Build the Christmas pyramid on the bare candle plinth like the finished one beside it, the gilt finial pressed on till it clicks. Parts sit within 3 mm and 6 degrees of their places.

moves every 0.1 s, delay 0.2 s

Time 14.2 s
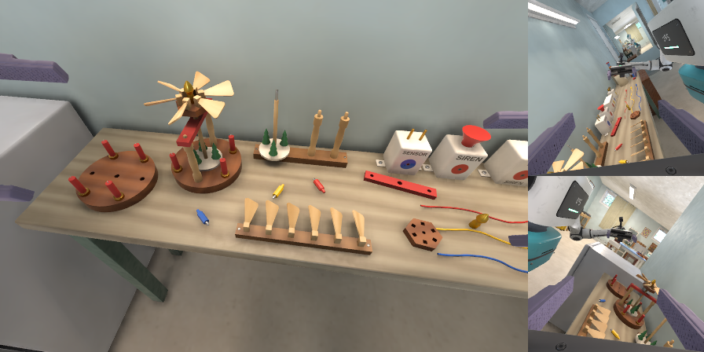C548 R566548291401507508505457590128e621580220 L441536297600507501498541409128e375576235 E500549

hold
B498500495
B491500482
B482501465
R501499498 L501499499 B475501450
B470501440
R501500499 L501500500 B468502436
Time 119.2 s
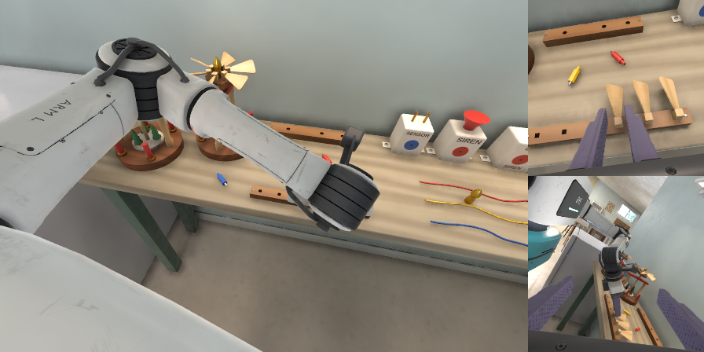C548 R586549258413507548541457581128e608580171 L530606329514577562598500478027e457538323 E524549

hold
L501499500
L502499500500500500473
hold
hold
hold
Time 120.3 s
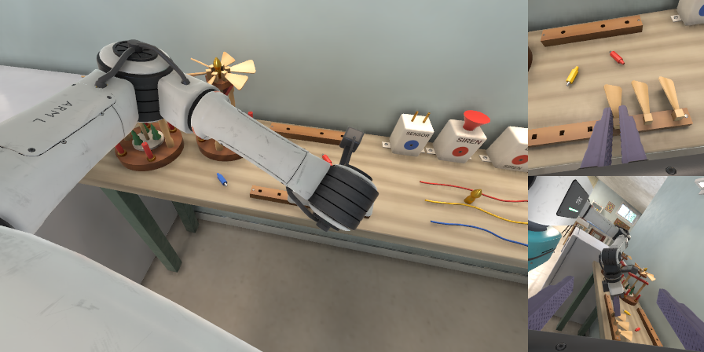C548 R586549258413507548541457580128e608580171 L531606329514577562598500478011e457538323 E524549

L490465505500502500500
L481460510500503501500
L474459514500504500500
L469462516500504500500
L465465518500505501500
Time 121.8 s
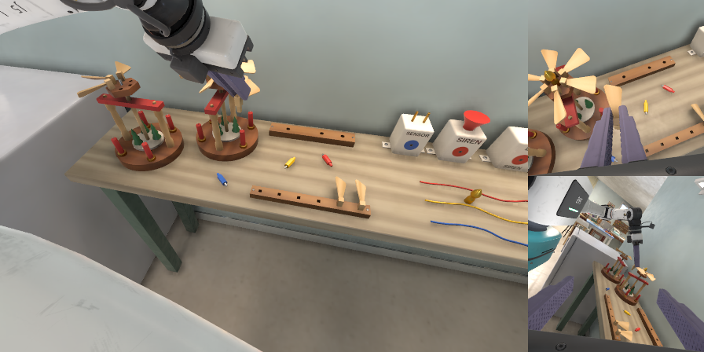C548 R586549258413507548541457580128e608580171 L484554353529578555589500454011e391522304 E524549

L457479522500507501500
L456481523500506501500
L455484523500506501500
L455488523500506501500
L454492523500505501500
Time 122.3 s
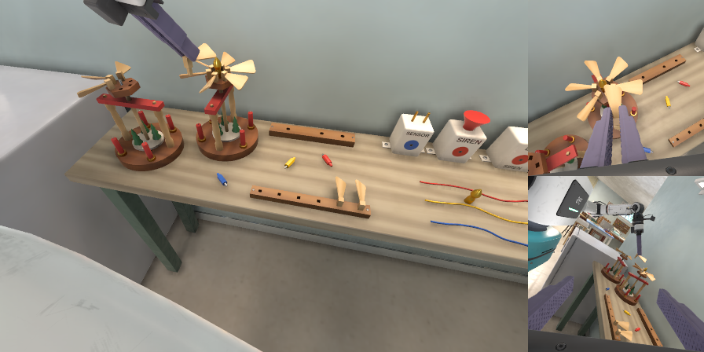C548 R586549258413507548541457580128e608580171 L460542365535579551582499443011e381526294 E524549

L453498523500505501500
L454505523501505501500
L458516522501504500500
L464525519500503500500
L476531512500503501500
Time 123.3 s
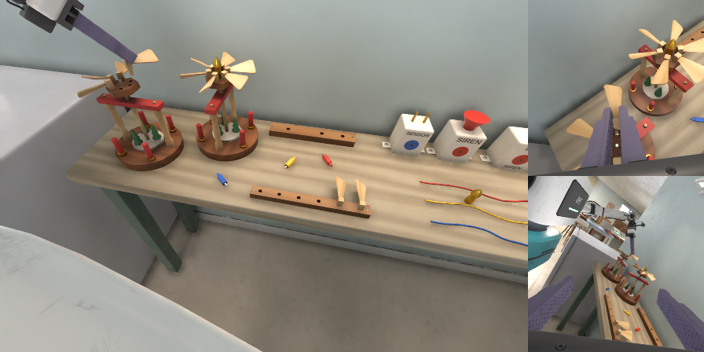C548 R586549258413507548541457581128e608580171 L426554382541579545574500433011e375531287 E524549

L497505501500502500500
L493509501500503500500
L494509500
L498507500
L501506500
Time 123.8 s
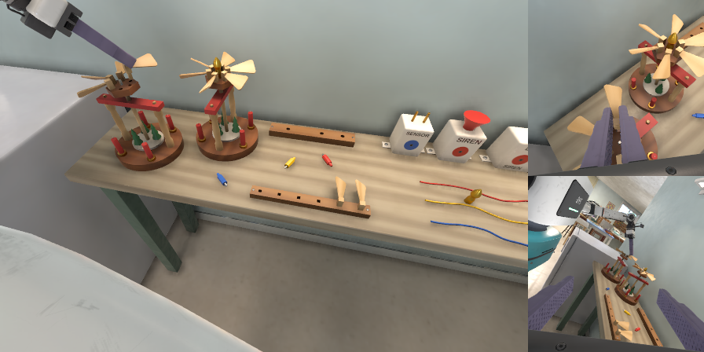C548 R586549258413507548541457581128e608580171 L424557382543579544572500431011e375531286 E524549

L501505500
L500503500
hold
hold
L500502500
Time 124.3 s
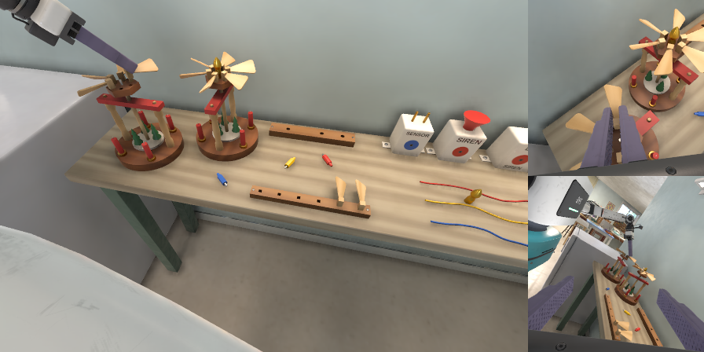C548 R586549258413507548541457581128e608580171 L424559383542579544572500431011e374531285 E524549

L500505500
L500507500
L500506500
hold
hold
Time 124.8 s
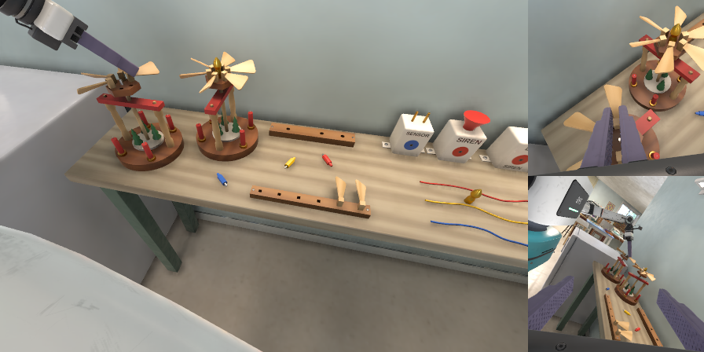C548 R586549258413507548541457581128e608580171 L424562383542579544572500431011e374532285 E524549

hold
L499502500
L499502500500498500500
L499502501500495500500
L498502502500491500500
L496502503500487500500
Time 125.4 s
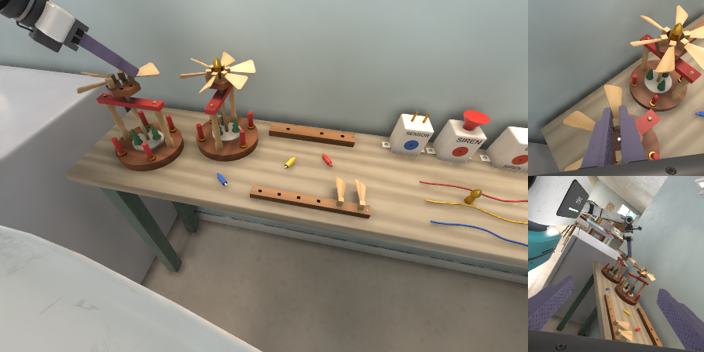C548 R586549258413507548541457580128e608580171 L424562383541579546574500433011e373532284 E524549

L496502503500485500500
L496502503500485500500
L495502502499484500500
L495502502499484500500
L495500501502484500500
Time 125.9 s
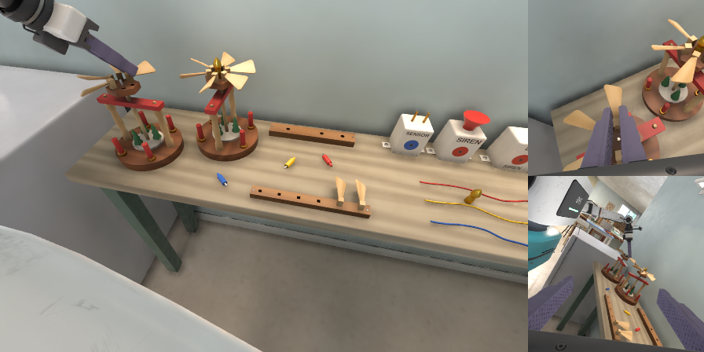C548 R586549258413507548541457580128e608580171 L422562384528579555589500455011e373532282 E524549

L495498500505484499500
L495496500506484499500
L496497501503484500500
L496498501501484500500
L496500500500484500500
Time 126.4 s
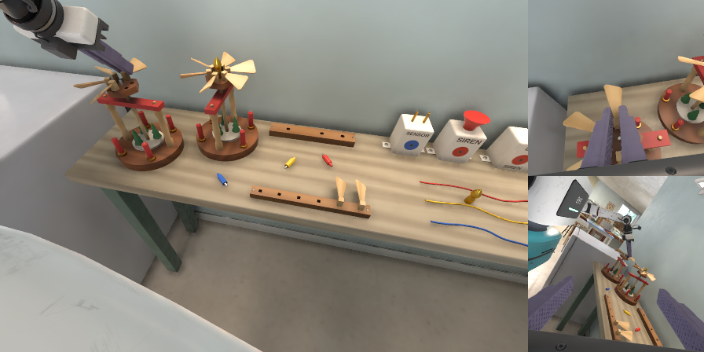C548 R586549258413507548541457581128e608580171 L419561384510575565599501484011e372532281 E524549

L495500500500485500500
L495500500500485500500
L496500500500485500500
L496500499500485500500
L497500499500487500500
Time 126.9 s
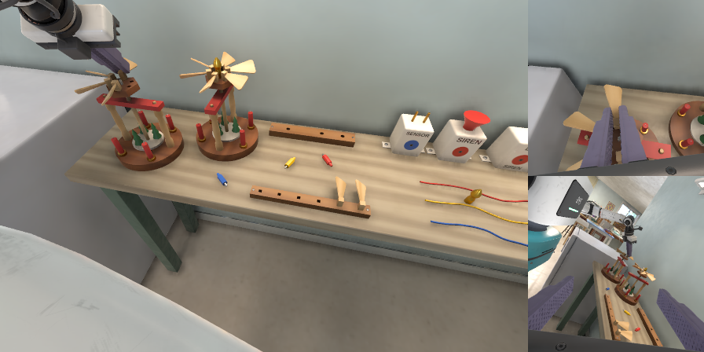C548 R586549258413507548541457581128e608580171 L417561384491575566599500513011e375532286 E524549

L497501499500489501500
L498501499500493501500
L499501499500497500500
hold
hold
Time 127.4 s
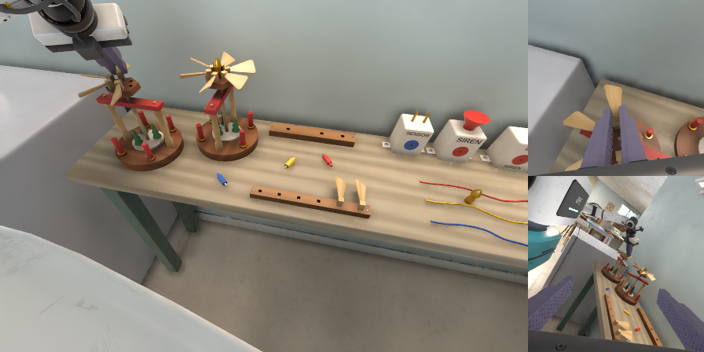C548 R586549258413507548541457581128e608580171 L415561384480575563595501530011e377531291 E524549

hold
hold
hold
L500501500
hold
hold
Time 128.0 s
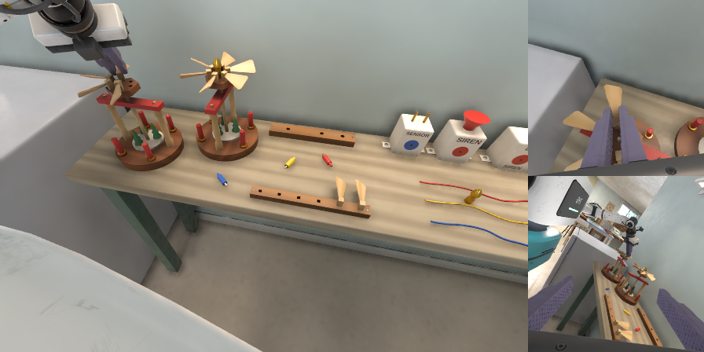C548 R586549258413507548541457581128e608580171 L415561384480575563595501530011e377531290 E524549

L500501500499500500510
L500501500499500500506
hold
hold
hold
hold
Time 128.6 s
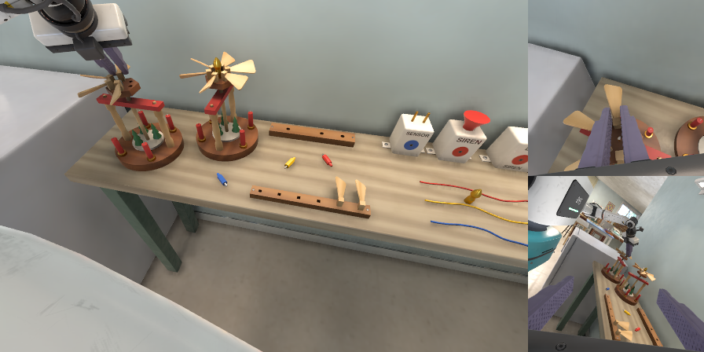C548 R586549258413507548541457580128e608580171 L415561384480575563595501530017e377531291 E524549

hold
L502487495
L506475489500501500500
L517474482500502500500
L528482477500503500500
L537492474500504500500e507494508
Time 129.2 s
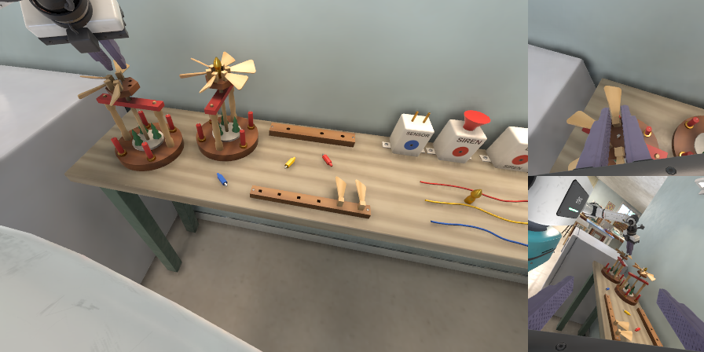C548 R586549258413507548541457581128e608580171 L417554380480575563596501529017e378530292 E524549

L543500473500504500503e510493512
L546506474500504500500e513495516
L547511475499505500500e517496519
L547513476499506499500e520496520
L547513477499506499500e522496521
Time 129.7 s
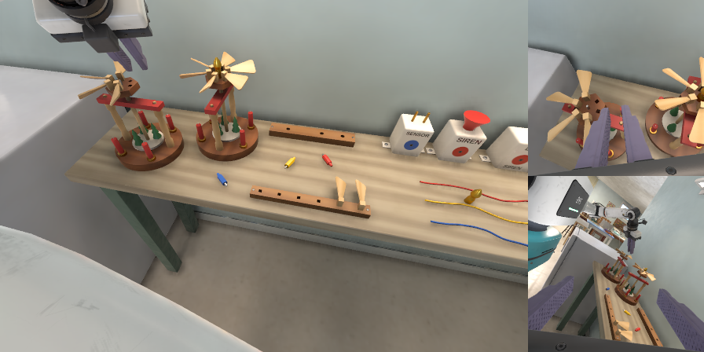C548 R586549258413507548541457581128e608580171 L439553366485575565598501522020e384528299 E524549

L547514477499506500500e526495523
L547515478499506500503
L547516479499506499500
L547517479499506499500
L548517479499506500500e539495522
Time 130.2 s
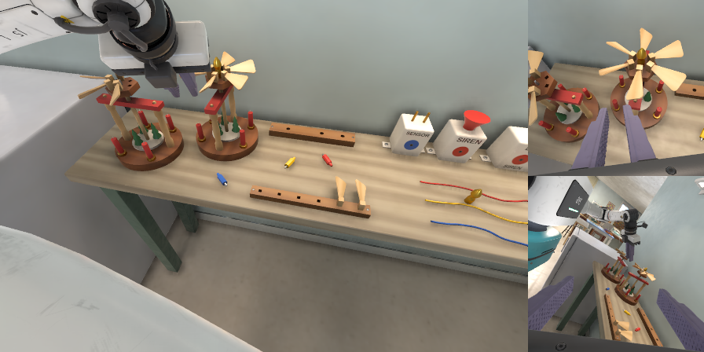C548 R586549258413507548541457581128e608580171 L463559355492575565599501512023e395526309 E524549

L548517479499507500503e540485517
L547517479500507499500e541481513
L546518479500506499500e543486512
L547518480499506500500e547497512
L547520481499507500500e548504509
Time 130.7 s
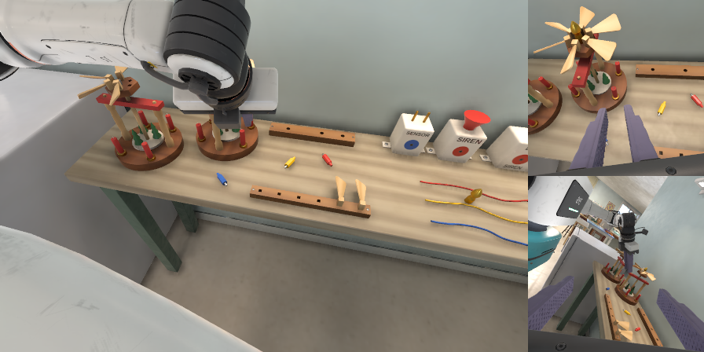C548 R586549258413507548541457581128e608580171 L491570342500575566600500499026e422520321 E524549

L547521481499507499500e546507506
L546521482499506499500e546510503
L546522482499505500500e547510500
L545524483500505500500
L544526485500506499500
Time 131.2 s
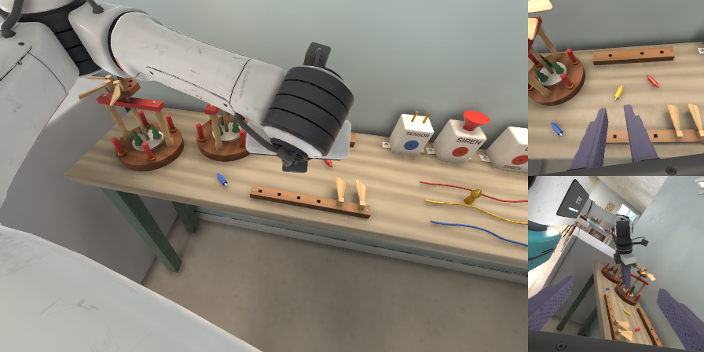C548 R586549258413507548541457581128e608580171 L517581332507576564599501488026e449524324 E524549

L542529487500505499500
L535533493500504499500
L526535499500504499500
L514531504
L505524506
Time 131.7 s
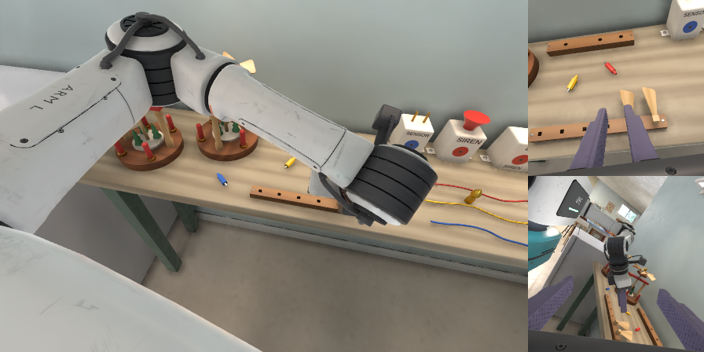C548 R586549258413507548541457581128e608580171 L539597325512576563598500480026e468534320 E524549

L501513505
hold
hold
L500500500
hold
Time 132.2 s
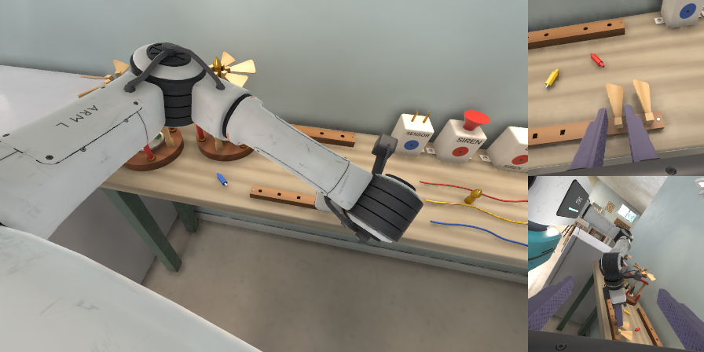C548 R586549258413507548541457581128e608580171 L542606327514576563598500479026e468537320 E524549

L501499500499501500500
L502498500499501500474
hold
hold
hold
hold
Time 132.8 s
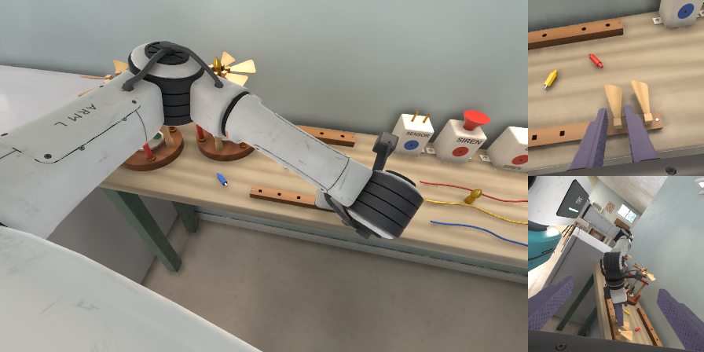C548 R586549258413507548541457581128e608580171 L542605327514577562597500478016e468537320 E524549

hold
L500498500
L500488500
L498477501500501500500
L489468505500502500500e484478505
L479462510500503500500
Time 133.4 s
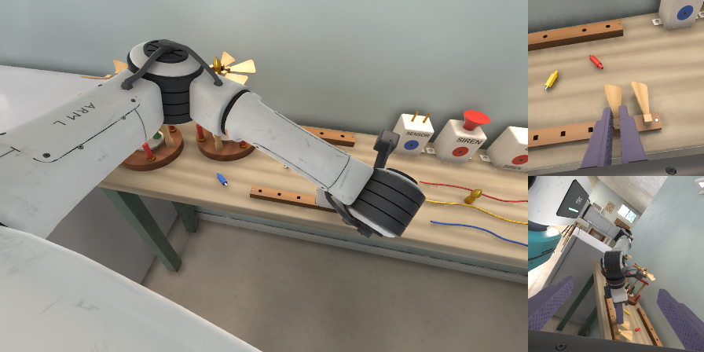C548 R586549258413507548541457581128e608580171 L542602327515577562597500477011e467534321 E524549

L470463514500504501500
L465467516500504501500
L463469517500504500500
L462471518500504500500
L461472518500504501500
